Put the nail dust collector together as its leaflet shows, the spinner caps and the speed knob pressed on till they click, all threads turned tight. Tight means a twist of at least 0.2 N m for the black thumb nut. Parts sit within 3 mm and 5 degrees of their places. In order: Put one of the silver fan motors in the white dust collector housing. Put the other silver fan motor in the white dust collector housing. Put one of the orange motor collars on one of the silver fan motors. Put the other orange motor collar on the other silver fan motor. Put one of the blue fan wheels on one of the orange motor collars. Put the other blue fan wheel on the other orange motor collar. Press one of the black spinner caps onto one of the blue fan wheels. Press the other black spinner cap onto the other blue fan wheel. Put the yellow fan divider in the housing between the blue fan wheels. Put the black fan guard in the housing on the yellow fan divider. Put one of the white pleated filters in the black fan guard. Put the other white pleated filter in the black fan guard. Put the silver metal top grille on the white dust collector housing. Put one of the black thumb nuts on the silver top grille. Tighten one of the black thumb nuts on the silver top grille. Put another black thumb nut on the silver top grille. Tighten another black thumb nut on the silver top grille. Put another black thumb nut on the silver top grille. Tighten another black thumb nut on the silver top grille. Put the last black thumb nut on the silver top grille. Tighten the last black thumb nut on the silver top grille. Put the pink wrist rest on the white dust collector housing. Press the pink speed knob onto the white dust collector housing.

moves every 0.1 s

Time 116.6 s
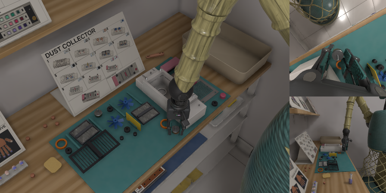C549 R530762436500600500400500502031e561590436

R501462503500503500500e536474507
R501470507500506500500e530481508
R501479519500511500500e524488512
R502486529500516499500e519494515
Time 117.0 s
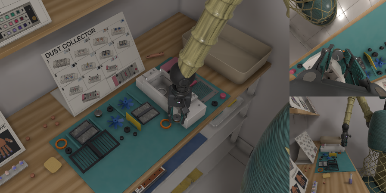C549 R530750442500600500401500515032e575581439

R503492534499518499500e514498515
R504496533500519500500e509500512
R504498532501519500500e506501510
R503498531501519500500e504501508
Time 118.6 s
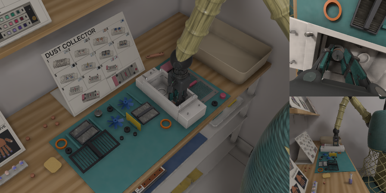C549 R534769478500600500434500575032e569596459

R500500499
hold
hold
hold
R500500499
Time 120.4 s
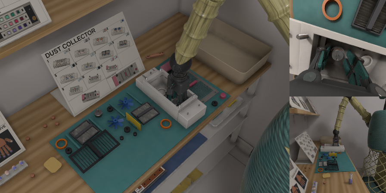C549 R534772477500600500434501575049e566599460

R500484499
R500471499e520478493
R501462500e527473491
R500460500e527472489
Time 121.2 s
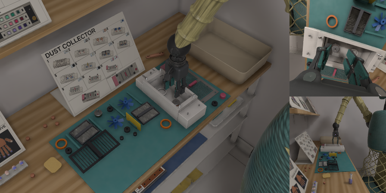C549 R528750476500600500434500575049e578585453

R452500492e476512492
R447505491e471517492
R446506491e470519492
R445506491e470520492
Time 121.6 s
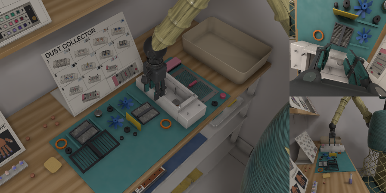C549 R506751473501600500434501575049e567592449

R445506491e471522492
R445506491
R446506491
R446506491
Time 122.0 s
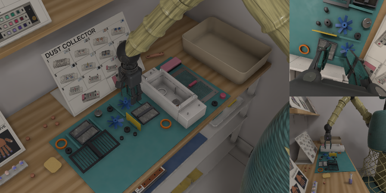C549 R482754469501600500434501575049e554602445

R445506491
R446507491e475530497
R450509492e480532508
R456512494e483534513
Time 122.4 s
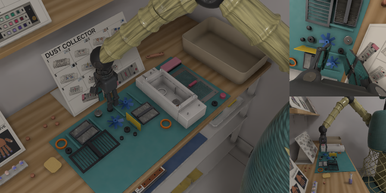C549 R459757465501600500434501575049e543615443

R469515496e487530514
R482517498e491522510
R492511499
hold
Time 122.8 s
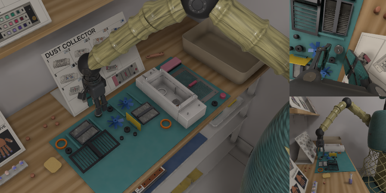C549 R450763463501600499434501575049e538625447

hold
hold
hold
hold
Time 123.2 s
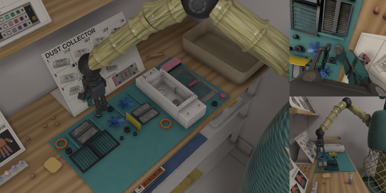C549 R450763463500600500434500575049e538625447

R499507500500495500500
R498515501500491500500
R498521501500494500500
R499521500500498500500
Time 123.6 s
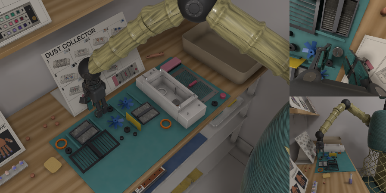C549 R449770464501600500428501569049e537629449

R500515499
R501510500
R500505500
hold
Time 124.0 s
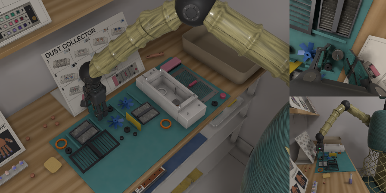C549 R449774464500600500428501569049e535632449

hold
hold
hold
R500500500500500500460
R500500500500500500460
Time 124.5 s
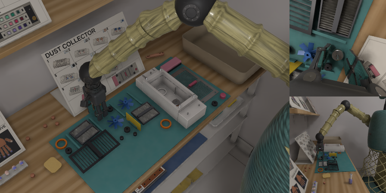C549 R449773464500600500428500569049e535632449

R501500500500500500460
R501500500500500500468
hold
hold
R500489500
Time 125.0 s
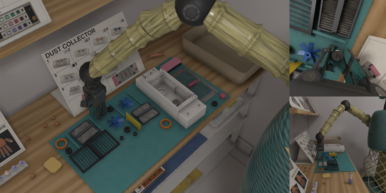C549 R449773464500600500428500569032e535632449

R503478501
R511472505e515477505
R522475509500501500500
R535479516
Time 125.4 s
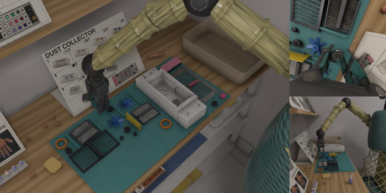C549 R454764466500600500428500570032e541623450

R545482520499501499500
R549484521499502499500e531470517
R550486522500502499500e532472517
R550487523500502499500
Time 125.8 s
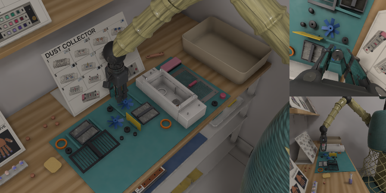C549 R474757475500600500430500571032e554610457

R551487522500502499500
R551487522500502499500
R550487522500502500500e535478514
R550487523500502499500e536480515
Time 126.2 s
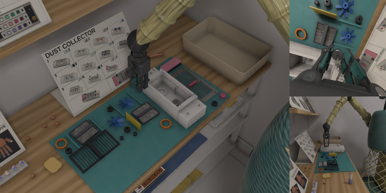C549 R496751485500600500432500573032e568599462

R549488522500502499500e535482513
R544493519e529486512
R536499515500501499500
R524510511
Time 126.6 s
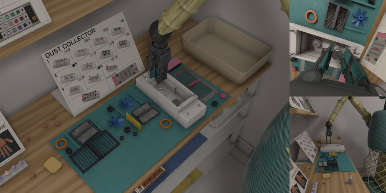C549 R515748493500600500434500575031e581593468

R513520506
R505531503
R500537501
R499535500e482522509
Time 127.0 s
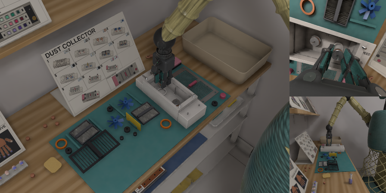C549 R518760495501600499434501575031e576600471

R500527500
R501515499
R500505499
hold
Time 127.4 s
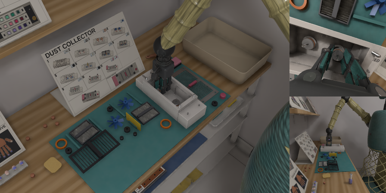C549 R519768495501600500434501575032e572605473

hold
hold
R500501499
R500503498
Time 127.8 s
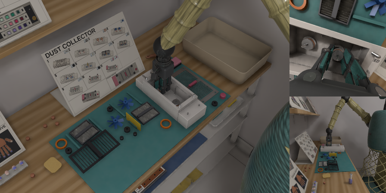C549 R518769495501600500434501575032e572605473

R500505498
R500505499
R500505500
R500505500
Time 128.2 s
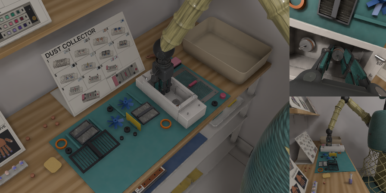C549 R518771494501600499434501575032e571606473

R500505500
R500504500
hold
hold
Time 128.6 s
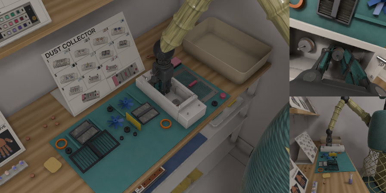C549 R518772494501600500434501575032e570607474

R500502500500500500522
R500501500
R500499500
R500495500
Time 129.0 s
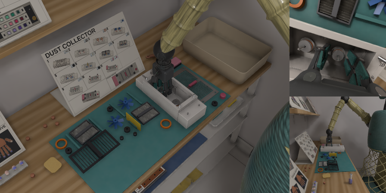C549 R519772494501600500434501575053e570607474

R499484501
R499473500
R500463500e521477493
R500461498e523476493
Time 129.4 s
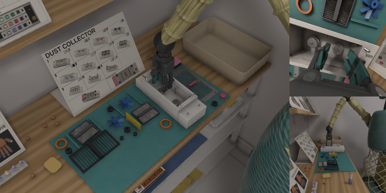C549 R518762494501600500434501575054e575600471

R500466496
R501475492
R501483480
R502490467
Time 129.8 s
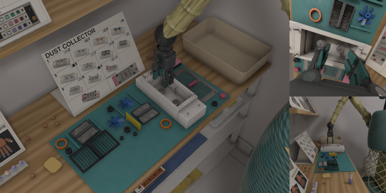C549 R519750488500600500434501575054e581592466

R503496457
R503500451e491489474
R503503449
R504505449
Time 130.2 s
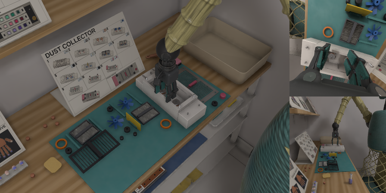C549 R520750467501600500434500575054e577587453

R504507453
R503511460
R502516472499500501500
R501521485
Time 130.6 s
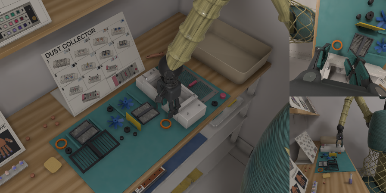C549 R522756452500600500434500575054e569586442

R500528494
R499533499
R499531500
R500524500e484518505
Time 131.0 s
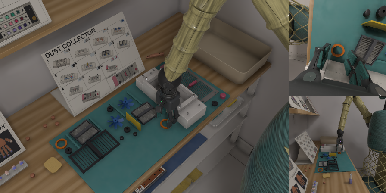C549 R521767451500600499434501575054e560595443

R501512500e492510504
Re498503501
hold
hold
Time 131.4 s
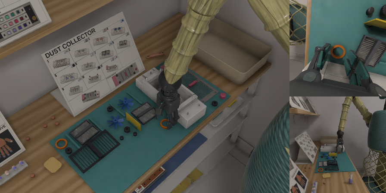C549 R522770451500600499434500575054e558598444

R499506499500500500508
R498512499
R499512499
R500509500
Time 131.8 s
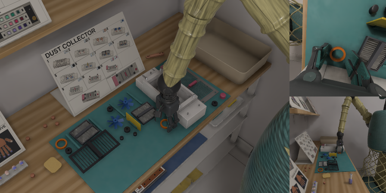C549 R521775451500600499434501575062e555601445

R500504500
R500501500
hold
hold
R500500500500500500460
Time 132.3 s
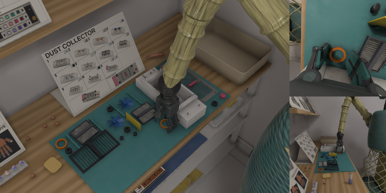C549 R521776451500600499434500575061e554602445

R500500500500500500460
R500500500500500500460
R500501500500500500460
R500500500500500500490
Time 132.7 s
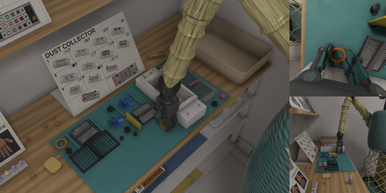C549 R521775451500600499434501575044e554602445

R500500500501500500490
R500500500501500500490
hold
hold
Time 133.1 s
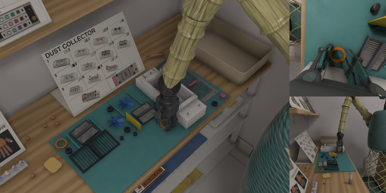C549 R521775451500600500434500575044e554601444

hold
hold
R500490499
R500478499
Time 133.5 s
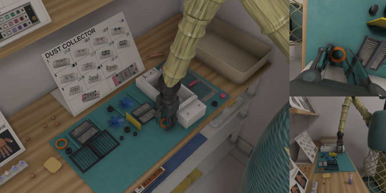C549 R521773451500600500434500575043e555600443

R500466500e525475501
R500461500e530472502
R501462501e529474499
R502467503e527478499
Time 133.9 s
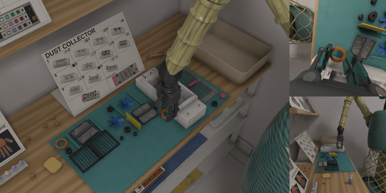C549 R522757452500600500434500575043e566589442

R505474510e525484506
R510482520e523489513
R515489533e524494522
R519494541e524498527
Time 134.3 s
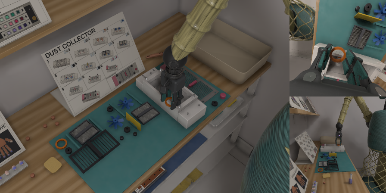C549 R526749462500600500434500575043e577583448

R519499541e520502527
R517505536
R512512526
R507518515
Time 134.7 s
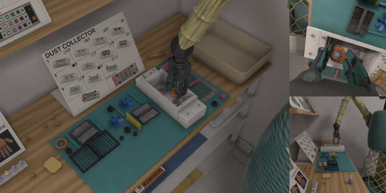C549 R533753476500600499434500575043e583586459

R503526506
R501532502
R500530500
R499523500
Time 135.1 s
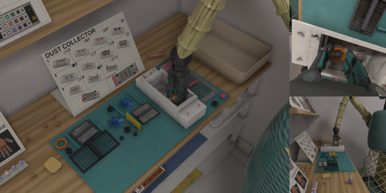C549 R533764477500600500434501575043e575594462

R500513500
R501506499
hold
hold
hold
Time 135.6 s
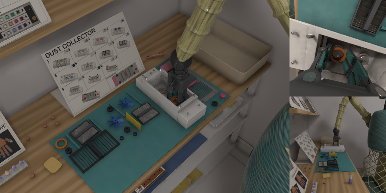C549 R533768477500600500434500575043e572596462

R500501500
R500503500
R500505500
R500506500
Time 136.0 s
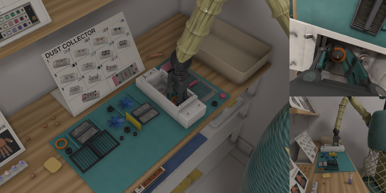C549 R533769477500600500434500575043e571597463

R500506500
R500506500
R500505500
R500504499
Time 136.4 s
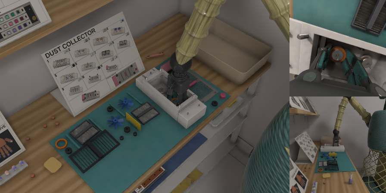C549 R533772477500600500434500575044e569599463

R500502499
hold
hold
R500500500500500500510
R500499500
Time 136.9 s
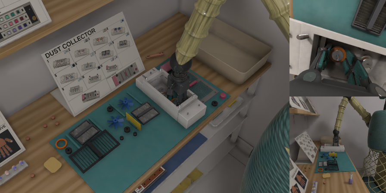C549 R533772477500600500434500575050e569599464

R500498500
R500495499
R500484499e513489500
R500471499e522480498
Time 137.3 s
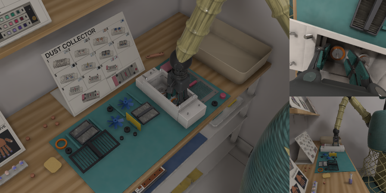C549 R533767477500600500434500575054e571597463

R501462500e527474493
R499460499
R494467497500497500500
R488476495500493500500
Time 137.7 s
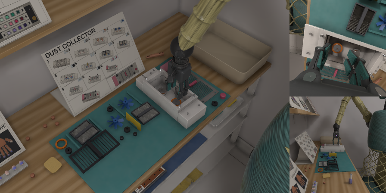C549 R532752476500600500432500573054e582586459

R476486491499488499500
R463494485499483499500
R454501481500478500500e482513503
R450504479500475500500e479518505
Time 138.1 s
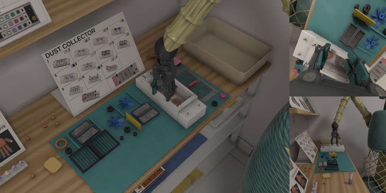C549 R515750469501600500414501551054e579588459

R449505479500472500500e478521507
R449506479500470501500e478523508
R449506479500469501500e478525509
R449506479500468501500e478527509
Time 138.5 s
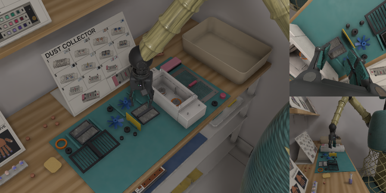C549 R493752460501600500400501508054e569598462

R449506479500466501500e477529510
R449506479500465500500e477532510
R449506479500466500500e476534508
R449506478500466501500
